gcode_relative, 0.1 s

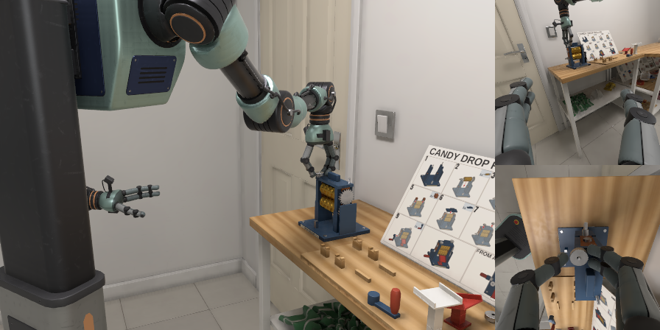R 644 -226 1019, 1 -1 -100, 83 -56 1, 28, tips 0 -22 145, 12 22 146, -12 23 146. L 373 226 931, 44 -90 -2, -88 -43 -19, 126, tips 0 75 145, 12 -74 147, -12 -74 147. Base. Camera -523 -693 1339, 83 51 -23, 52 -85 -2

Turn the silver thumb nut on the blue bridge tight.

T1 G91 G1 X0.6 Y-0.2 Z0.9 A0.2 B0.1 C0.8 S27.9
T1 M100 (index) 0.0 -0.4 -1.1
